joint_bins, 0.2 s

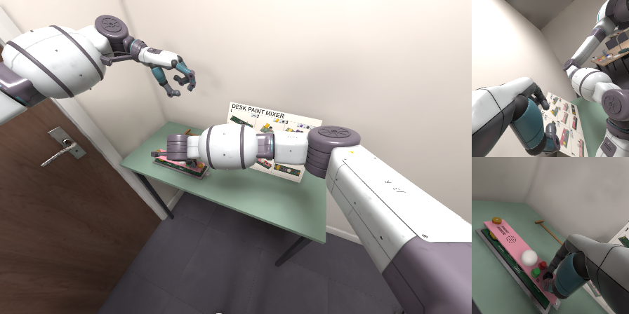R joints 96 1 -98 92 -146 82 -88, 648 289 67, 3 1 -100, 99 11 4, 5, tips 22 41 153, 24 76 155, 9 56 79. L joints 103 61 -71 86 141 -74 -69, 711 279 383, 1 -42 -91, -1 91 -42, 20, tips 24 -30 133, 25 -87 135, 9 -54 92. Torso joints 485. Base. Head 9 48. Camera 190 12 648, 67 11 -74, 16 -99 0

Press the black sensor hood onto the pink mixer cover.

127 128 127 128 127 127 128 0 128 133 126 129 123 125 128 128 128 128 128 128 128 128 128 128 44 128 128 128 128 128 128 128 128 128 128 128 128 128 128 128
